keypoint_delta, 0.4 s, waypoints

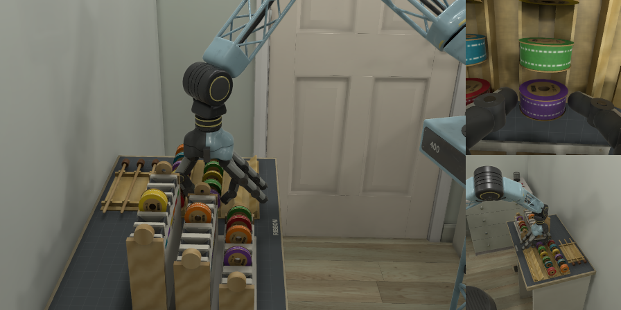R -54 680 1161, 0 100 1, 100 0 -3, 53, tips 0 -40 175, 30 125 157, 0 37 178, -30 124 157. Base. Camera 727, 0 44 90, 100 0 0

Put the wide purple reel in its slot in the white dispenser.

R500504500520499500479499501t500513498i500496503m500481496r500497502 B500500500
